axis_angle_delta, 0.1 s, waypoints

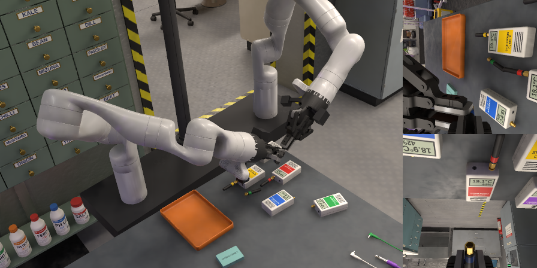R 499 -92 139, 0 81 -58, -100 0 0, 10. L 500 -40 147, 0 -82 -57, 0 57 -82, 8. Camera 1182 -837 971, -65 47 -60, 65 76 -10

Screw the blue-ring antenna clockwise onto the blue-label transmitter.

right position: 0.0 0.0 0.0; rotation: 0.98 -0.10 -0.17 0.1; gripper: 2.2
left position: 0.0 0.0 0.0; rotation: 0.71 0.70 -0.06 0.4; gripper: 0.0
